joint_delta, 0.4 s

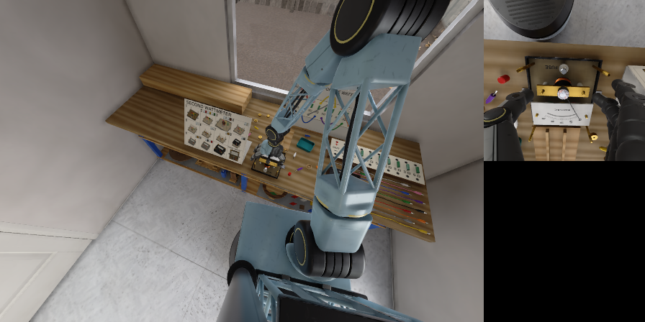R joints -9 36 12 133 -35 13 -26, 506 156 834, 3 1 -100, 19 98 1, 111, tips 0 -70 176, 30 95 177, 0 64 178, -30 95 176. Torso joints 529. Base. Camera 5 216 1663, 48 10 -87, 20 -98 0

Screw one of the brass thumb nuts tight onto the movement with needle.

R541464546504522541475512t500496500i500526484m500507500r500524485 B500500500
